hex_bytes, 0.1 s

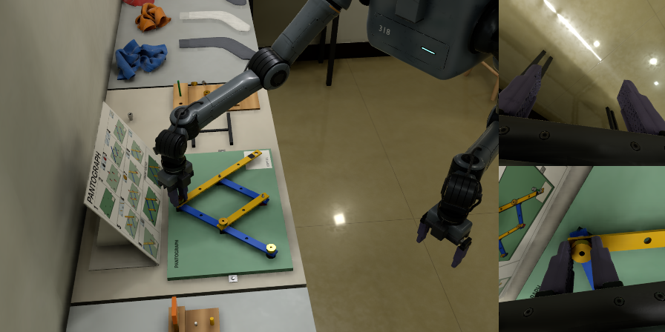R -213 1160 1131, 0 100 1, 66 -1 75, 25. L 474 1092 882, 0 100 0, 65 0 -76, 94. Base. Camera 1220, 0 67 74, 100 0 0

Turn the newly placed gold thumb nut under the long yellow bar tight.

8008008007FD801A9EFFF800800800800800800000800800800
